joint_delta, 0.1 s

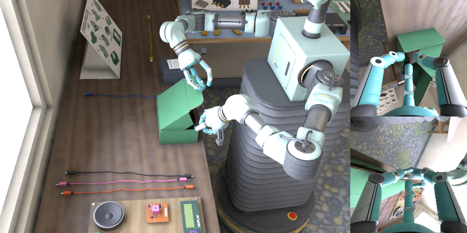R joints 82 25 -68 93 -84 98 122, 418 27 1023, -45 62 -64, 6 74 67, 20, tips 0 -18 147, 16 9 146, -15 9 147. L joints 96 59 -101 134 -126 60 94, 441 147 918, 36 -46 -81, 87 49 11, 20, tips 0 18 147, 16 -9 147, -16 -9 146. Torso joints 306. Base. Camera 720 1084 1892, -13 -71 -69, -99 15 3

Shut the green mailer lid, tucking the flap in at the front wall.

R493505500515493488504501t500499500i500500500m500501500 L510541488485544481436501t500499499i500500500m500500500 B500500500
